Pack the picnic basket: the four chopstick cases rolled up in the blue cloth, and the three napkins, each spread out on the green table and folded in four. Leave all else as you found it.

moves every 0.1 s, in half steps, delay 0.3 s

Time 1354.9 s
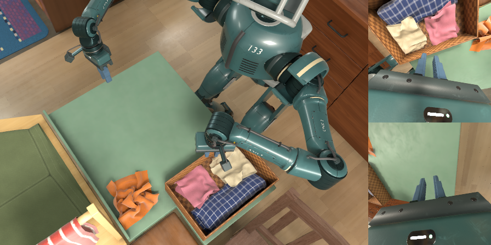C565 R443776421520594473437534570020e460729505 L531761345500600500400500500018e600721321

L487500498500510500500
L494500498500504500500
hold
hold
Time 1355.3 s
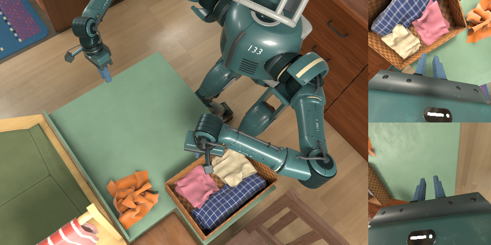C565 R443776421520594473437534570020e460729505 L524761344500600500402500520018e594721322

L506502499e507494500
L511506495499500502496
L522512491499502502500
L529520487500504500495
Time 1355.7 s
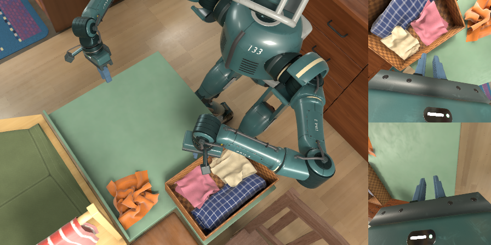C565 R443776421520594473437534570020e460729505 L523761343500600500402500522018e593721322

L537526487500504500500
L541528485500504500500
L542530484500506500500
L542532484500506500500
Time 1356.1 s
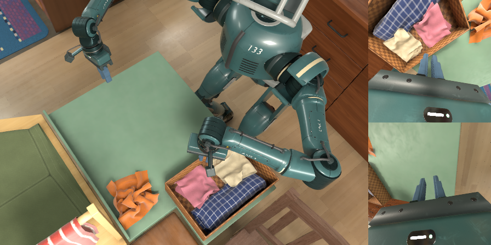C565 R443776421520594473437534570020e460729505 L528763342500600500403500524008e598722321

L541534485500506500500
L539534487500506500492
L539536487501506498500
L538536486501506498500
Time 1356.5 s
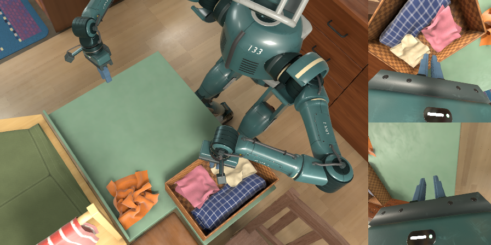C565 R443776421520594473437534570020e460729505 L537770338500600500404500527008e609726320

L535538486500508500500
L534540488500508500500
L530536490500508500500
L526532492500508500500
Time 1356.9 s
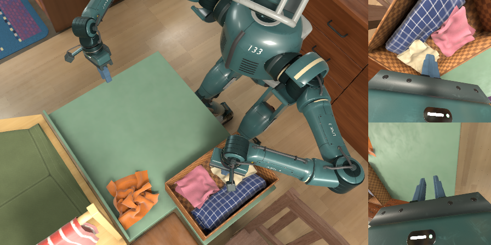C565 R443776421520594473437534570020e460729506 L545778335500600500405500532000e618731321

L518522496
L510514497500502500500
L504506498
hold
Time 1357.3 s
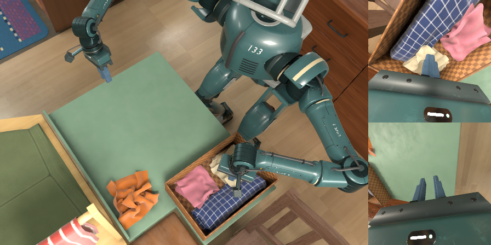C565 R443776421520594473437534570020e460729505 L552786333500600500407500538000e626734322

hold
L500500500
L500502500
hold
L500504500
L500508500
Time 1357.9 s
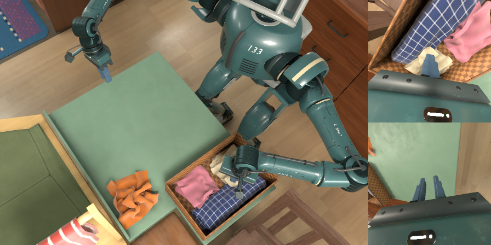C565 R443776421520594473437534570020e460729505 L553788333500600500408500539000e627735323

L500510500
L500510500
L500510500
L500510500
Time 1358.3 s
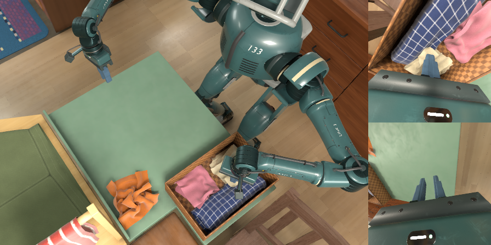C565 R443776421520594473437534570020e460729505 L553789333500600500408500539000e627735323

L500510500
L500510500
L500512500
L500512500
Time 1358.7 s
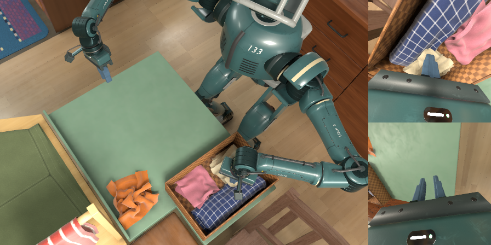C565 R443776421520594473437534570020e460729505 L553791333500600500408500539000e627736323

L500510500
L500508500
hold
L500502500
